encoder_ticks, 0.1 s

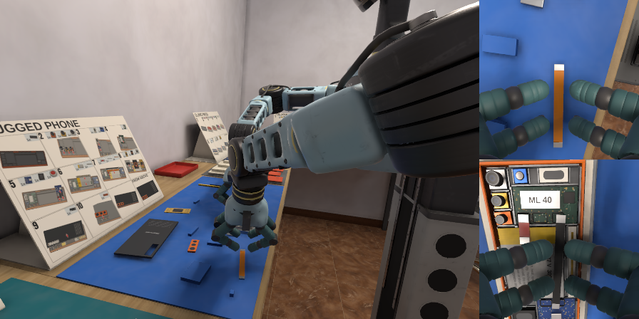R joints 90 20 -111 105 -96 62 -92, 386 5 19, 1 13 -99, 100 -3 0, 8, tips 19 -12 109, 19 12 109, -19 12 109, -19 -12 109. L joints 83 81 -110 137 -105 56 -112, 323 203 30, 6 -30 -95, -98 -20 0, 15, tips 19 15 109, 19 -15 109, -19 -16 109, -19 16 109. Torso joints 654. Base. Camera 238 708 326, 20 -96 -21, -97 -21 6
3067,2277,782,3245,952,2755,1001,8,19,-12,109,19,12,109,-19,12,109,-19,-12,109,2990,2966,795,3606,855,2686,776,15,19,15,109,19,-15,109,-19,-16,109,-19,16,109,654,0,0,2048

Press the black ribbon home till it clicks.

3038,2335,795,3282,911,2661,1009,8,19,-12,109,19,12,109,-19,11,109,-19,-12,109,2990,2966,795,3605,855,2686,775,15,19,16,109,19,-16,109,-19,-16,109,-19,16,108,654,0,0,2048
